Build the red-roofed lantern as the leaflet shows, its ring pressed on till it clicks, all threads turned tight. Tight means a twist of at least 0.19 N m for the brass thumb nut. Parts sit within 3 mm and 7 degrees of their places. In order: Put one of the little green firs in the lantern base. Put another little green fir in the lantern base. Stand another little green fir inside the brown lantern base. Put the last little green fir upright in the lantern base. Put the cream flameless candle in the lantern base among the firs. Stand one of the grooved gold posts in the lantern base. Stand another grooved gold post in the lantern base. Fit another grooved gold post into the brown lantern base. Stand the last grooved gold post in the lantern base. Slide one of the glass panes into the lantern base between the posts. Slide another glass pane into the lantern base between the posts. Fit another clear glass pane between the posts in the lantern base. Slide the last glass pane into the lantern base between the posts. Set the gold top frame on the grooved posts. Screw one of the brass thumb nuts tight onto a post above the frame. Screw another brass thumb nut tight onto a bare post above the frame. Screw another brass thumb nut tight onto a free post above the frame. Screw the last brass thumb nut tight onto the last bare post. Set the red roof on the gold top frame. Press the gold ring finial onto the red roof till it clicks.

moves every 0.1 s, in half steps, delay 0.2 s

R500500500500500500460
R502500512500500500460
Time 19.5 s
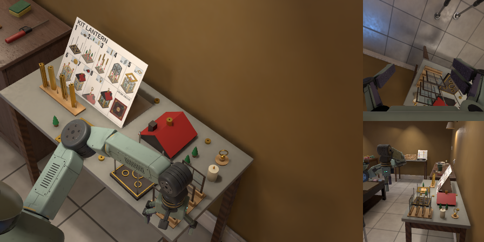C548 R523811420500600500405500533120e454777471

R508498531502500499460
R515496567504502499460
R523494598506504498460
R528492622507504497460
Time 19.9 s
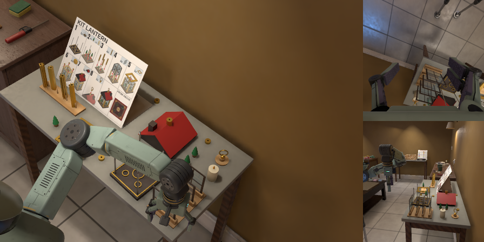C548 R525810424500600501406500533103e453777471

R531492630509504496460e469482503
R530494634509504496500e472478500
R532498638509504495500e484490502
R530510634509504495500
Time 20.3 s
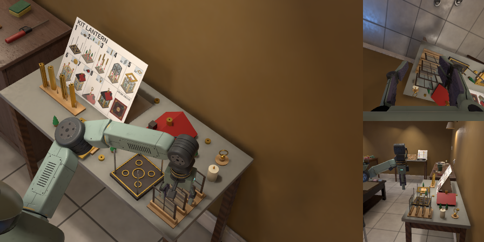C548 R530809449502600505407500536066e449777473

R530522634509504496500
R530536628509504496500
R530548621509504496500
R530562621509504496500
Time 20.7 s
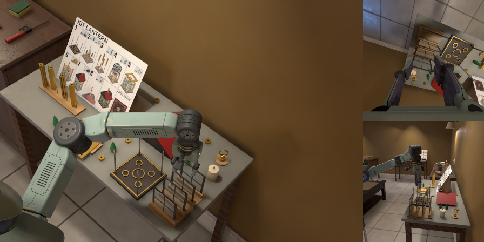C548 R537811476505599510408500538049e447777474

R528572616509504495500
R528576611509504495500
R525578610509504496500
R527578610509504496500
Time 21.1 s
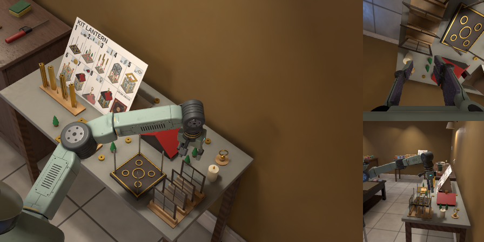C548 R542824500507599514409501541049e451784475

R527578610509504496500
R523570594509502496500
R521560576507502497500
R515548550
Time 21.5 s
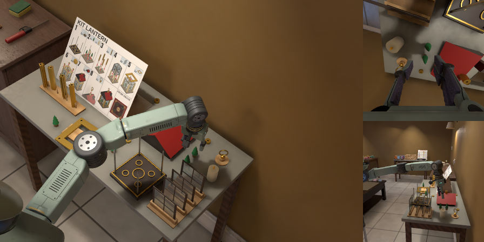C548 R547840522509598519410500543049e459793473

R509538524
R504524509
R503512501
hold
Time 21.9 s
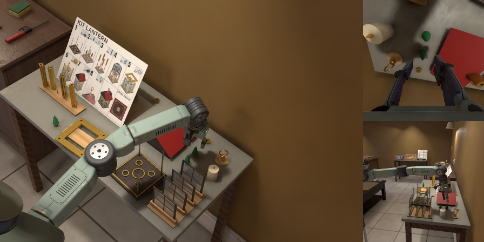C548 R550849531510597521410500544049e468799470

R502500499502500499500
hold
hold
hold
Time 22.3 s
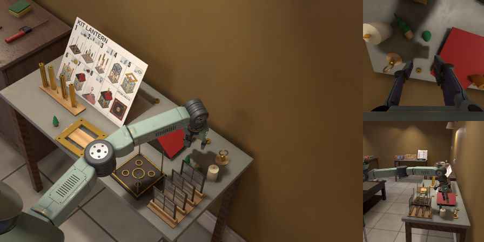C548 R550850531510597522410500544049e467799470

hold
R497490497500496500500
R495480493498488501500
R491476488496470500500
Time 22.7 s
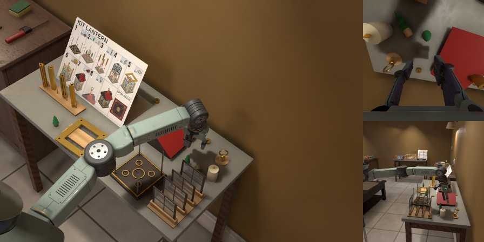C548 R550850531510597522410500544049e467799470

R489484483496454500500
R486492480496442501500
R488498479496436501500
R489500478498434501500
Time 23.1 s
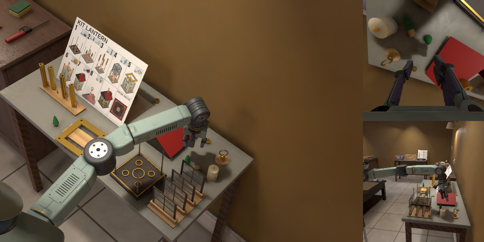C548 R548846528505598522402501520049e467797470

R487500477501432502500
R486500480503438503500
R488502481503442501500
R492506484503452501500
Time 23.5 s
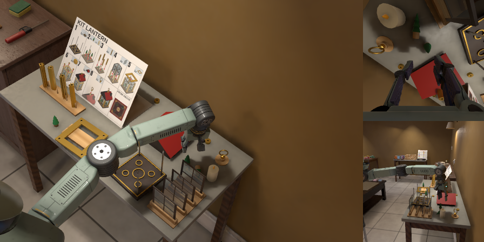C548 R545846524494598521403500474049e470796468

R494510490503464501500
R495518493503480501500
R497520497500492500500
R500514500
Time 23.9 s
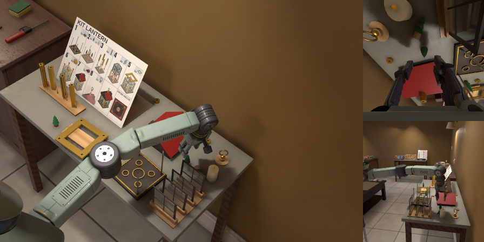C548 R544847521487597520416500446049e472796466

R500504500
hold
hold
hold
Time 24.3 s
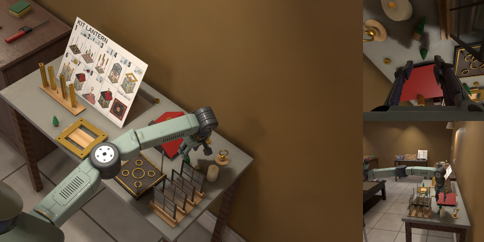C548 R543850521487597520417500444049e472798467

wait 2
R500522500501500502488
R501546502
R503568501
R501570502500498500500
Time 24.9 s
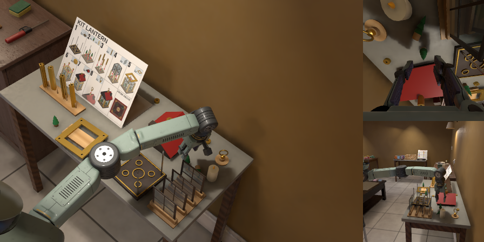C548 R543851521487597520417500444049e472798467

R500556500
R500536500
R499518498
hold
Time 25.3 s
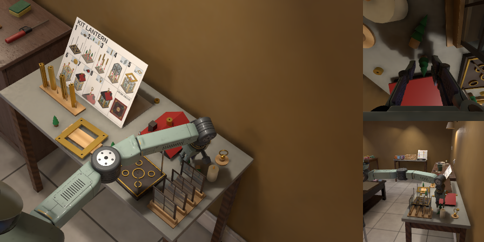C548 R543864521486597520417499444037e472805468

hold
R500500500500500500485
hold
hold
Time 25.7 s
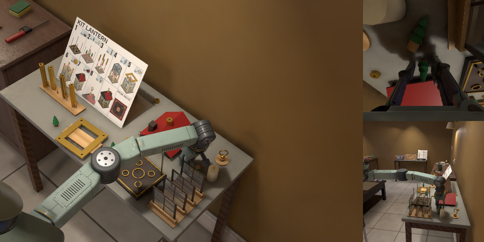C548 R543866521486597520417500444037e471806468

hold
hold
hold
R501480502
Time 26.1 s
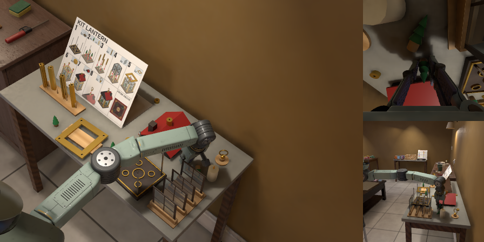C548 R543866521486597520417499444024e471806468

R495456504
R477428513500498500500
R456410525500496500500
R445396534500494500500
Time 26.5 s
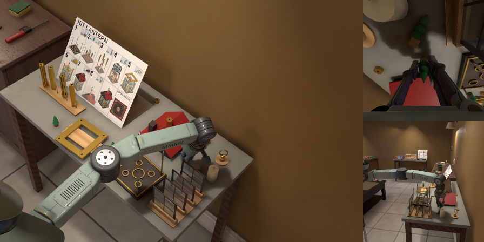C548 R543861521486597520417500444024e471804468

R438390533500492500500
R430394523500486500500
R419406508500480500500e435456525
R409430481498470501500
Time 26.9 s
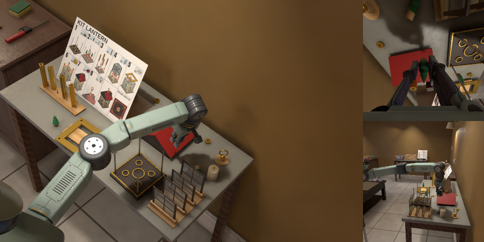C548 R531839528485597520420500440024e463793471

R399452455500460500500e386462531
R394478432499452503500e380462523
R394498421499448503500e382474516
R399524421498448501500e384484510
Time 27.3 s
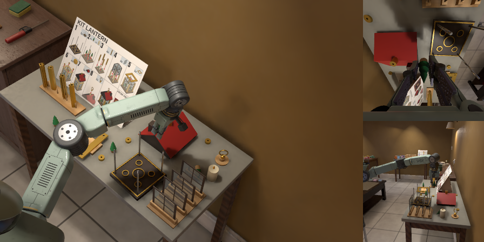C548 R512826523482597517436501423024e445785477

R411548429496454501500e400484502
R425580445496464501500e420504503
R445604463496474501500e441530508
R464612480496482500500
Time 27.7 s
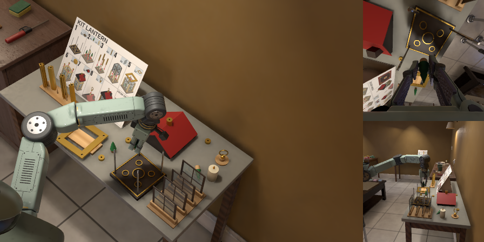C548 R492831508477597510465501406024e421780480

R476604488497488499500
R485576495
R492548497500498500500
R497522499
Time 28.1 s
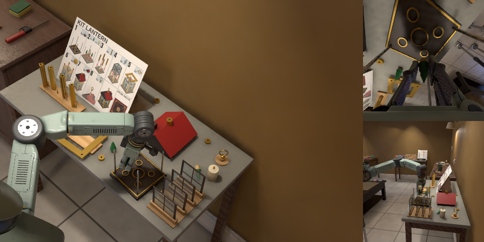C548 R485853504476597506476500403024e411787481

hold
hold
hold
hold
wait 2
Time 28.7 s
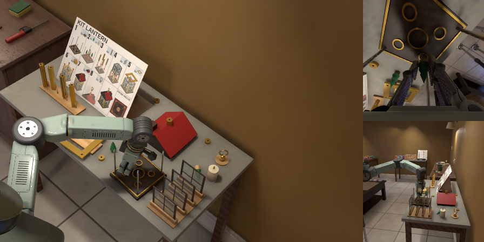C548 R484857504476597506476500403024e411790482

R500512500498500501500
R500526500497498503500
R501530502
R502522499500500500500
R500510500
R500504500
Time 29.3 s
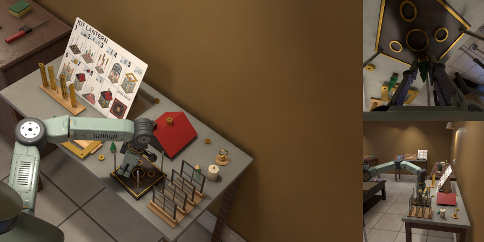C548 R484861504475597504477498403024e412792483

hold
hold
R500500500500500500511
hold
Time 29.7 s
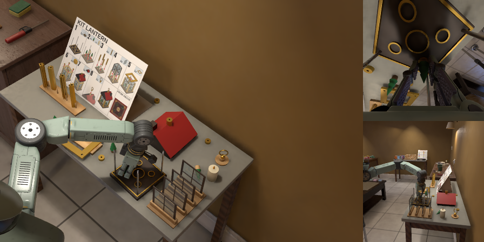C548 R484862504475597505477499403024e412792483

hold
hold
hold
hold
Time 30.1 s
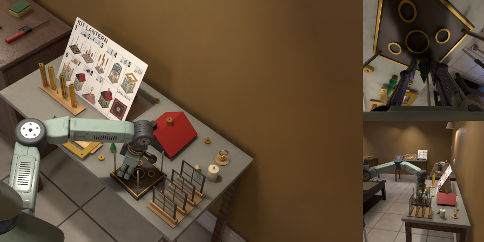C548 R484862504475597505477499403035e412792483

R500482500
R500458500
R500422500
R500398500
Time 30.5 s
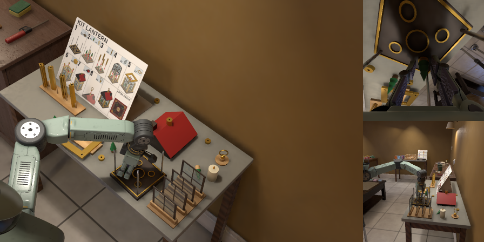C548 R484860504475597505477499403035e412792483

R500382500
R500378500
R499390503500496500500
R497410508500490500514
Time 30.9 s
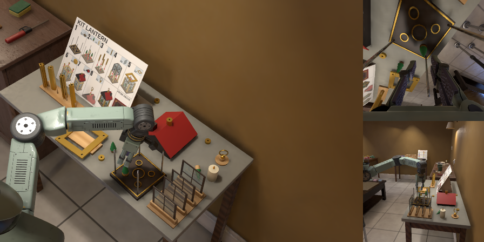C548 R484839504476597505477499403035e411783480

R489438521499476498500
R482462537501462497500
R473482553501446497500
R469494559501438497500
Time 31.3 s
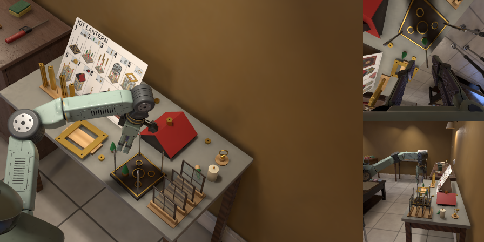C548 R483822507476597502488499401043e412774477

R470504561501436497500
R470510561501436497500
R472526556500440500500
R476544548501448502500
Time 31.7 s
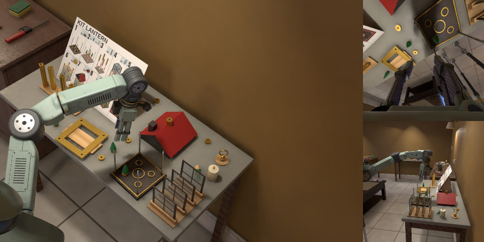C548 R477821519479598493531499405049e413774477

R479572540501456502500
R481596540501458502500
R483600534499464503500
R487586527499472503500
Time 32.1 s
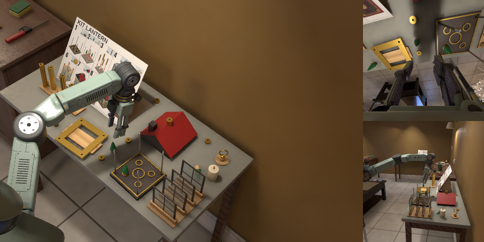C548 R472832528483597485563499422049e414780480

R491562516501484502500
R496540506
R500518500
R500506500
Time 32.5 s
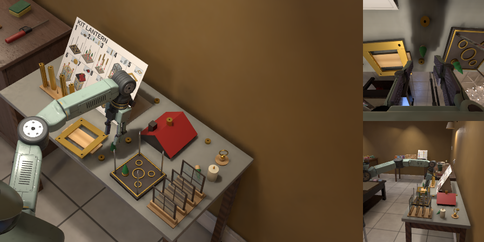C548 R470848533484597481575500434049e414789482

R500500500500500500500
hold
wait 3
R501520502500500500488
R501544502
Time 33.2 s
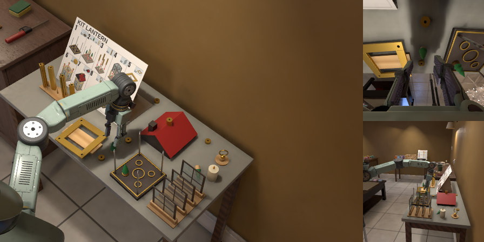C548 R470850533484597482575500434049e414790483

R501566502
R501570502
R498558501
R500538500
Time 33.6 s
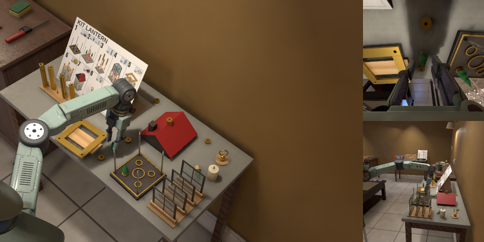C548 R470859533484597481575500434037e414794483

R500516500
hold
hold
R500500500500500500485
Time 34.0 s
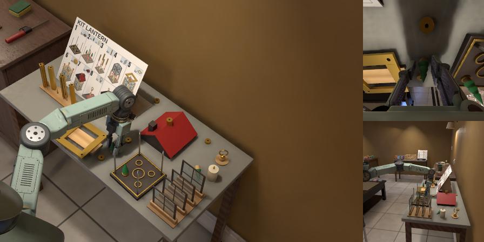C548 R470866534484597482575500434037e413798484

hold
hold
hold
hold
hold
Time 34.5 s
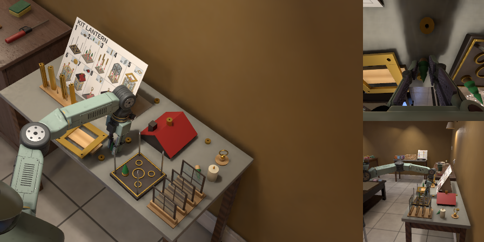C548 R470866534484597482575500434024e413798484

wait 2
R500480500
R501456497500498500500
R508420488500496500500
R516398475500492500500
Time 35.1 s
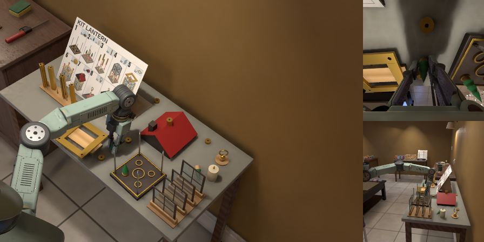C548 R470863534484597482575500434024e413798484

R527390459500486500500
R537406445500480500500
R551436422498474501500
R564462405498468501500
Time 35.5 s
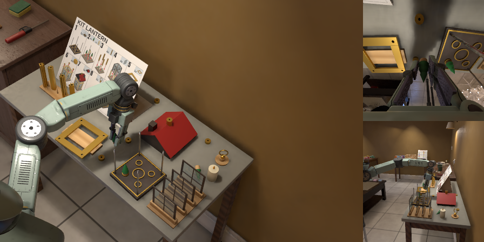C548 R474844527486597481580500440023e413788482

R570486394498464501500
R570504394500464500500
R563530403500468500500
R553552422497474499500
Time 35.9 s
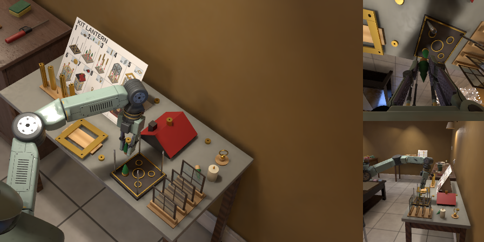C548 R486837508490597478592501460023e412781480

R536574450497482499500
R521584471497488499500
R508572486
R503544497
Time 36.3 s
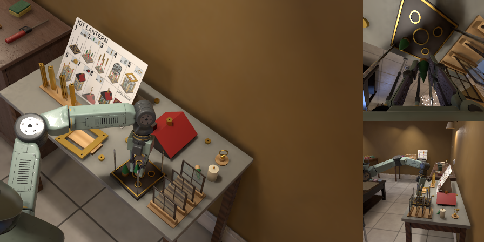C548 R496848494493597477597501475023e414783481

R500520500
R500508500
hold
hold
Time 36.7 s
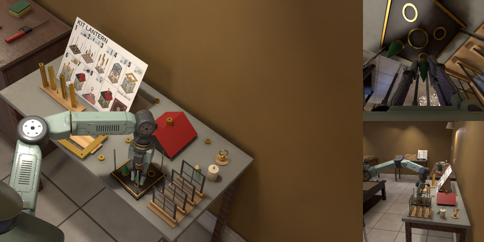C548 R497856493494597476597500477023e414788482

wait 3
R500512500
R500524500
R500528500500502500500
R500522500
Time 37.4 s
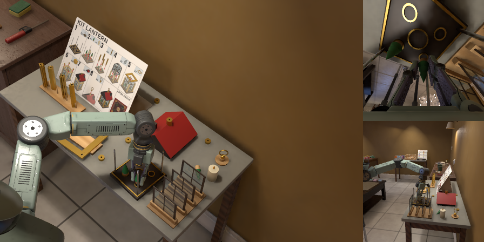C548 R497858493494597476597500477023e414788482

hold
R500504500
hold
hold
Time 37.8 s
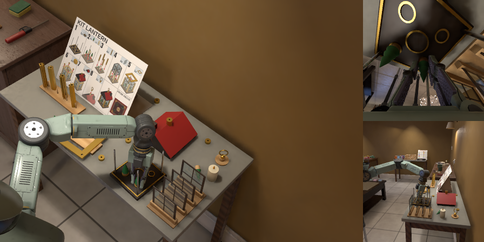C548 R497862493494597476597500476023e414791483

R500500500500500500511
hold
hold
hold
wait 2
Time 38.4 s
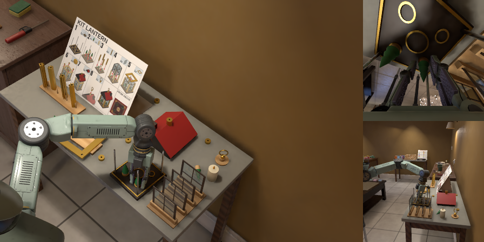C548 R497862493494597476597500476035e414791483

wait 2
R500480500
R500454500
R500416500
R500388500
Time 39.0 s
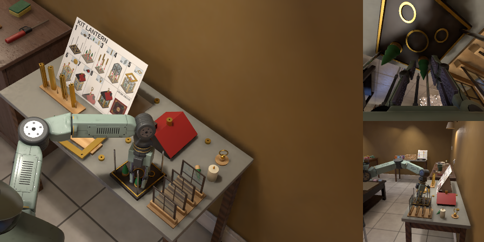C548 R497859493494597476597500476035e414790482

R500368500
R496366501500498500500
R485378510500492500500
R469394525502486499514
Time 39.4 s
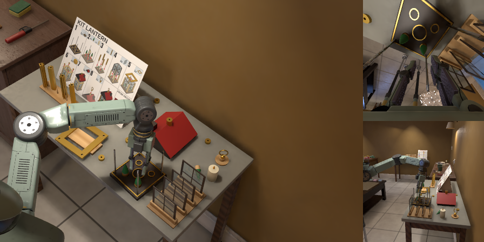C548 R497836493494597476597500476035e414780480

R443424546503476501500
R423452562503466503500
R406478573504458500500
R394492582504454500500
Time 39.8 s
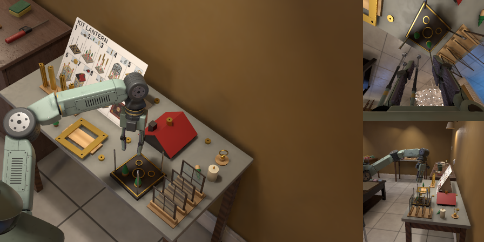C548 R488816499497597478599500488046e410770475

R391500585504454500500
R395502583503454501500
R395504583503454501500
R392506582502452499500
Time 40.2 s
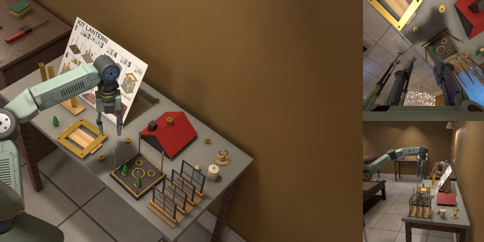C548 R467814516504598481598500520049e397768472

R394516582502454499500
R398530580502456499500
R402548579500456500500
R405564575499458498500
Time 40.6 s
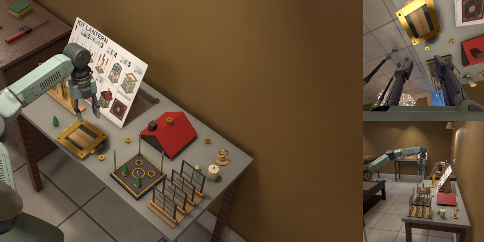C548 R446817533511598484586499551049e388771470

R411572571499460498500
R413574568499462498500
R415576567499462498500
R418576566499464498500
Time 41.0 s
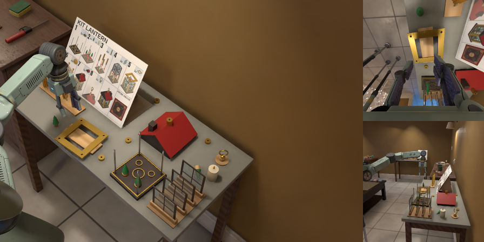C548 R426829548517598486567499574049e384779472

R430568557497468499500
R449554541497478499500
R473542523500488500500
R489534511
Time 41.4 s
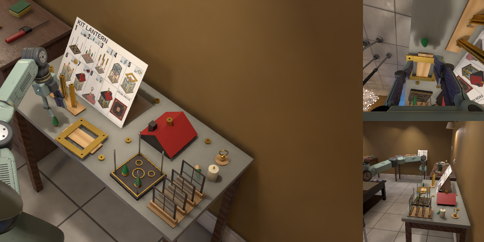C548 R410844560522597489547500588049e387790477

R500518504
hold
R503500501
hold
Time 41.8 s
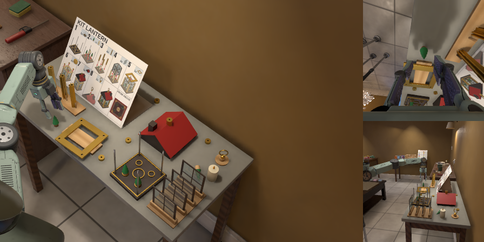C548 R408850562522597489544500590049e390795479

hold
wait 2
R499520503500498500488
R495544504
R494566502498500501500
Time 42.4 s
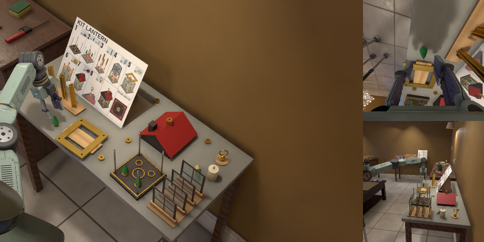C548 R408850563522597490544499590049e390795479

R498570501
R500558500
R500538500
R500516500
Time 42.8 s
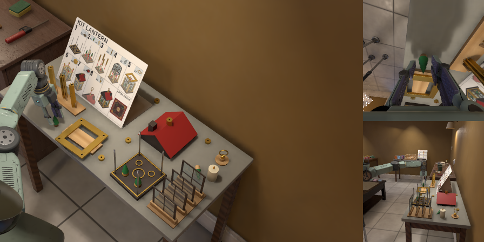C548 R407863563522597489544501590037e390801479

hold
hold
R500500500500500500485
hold
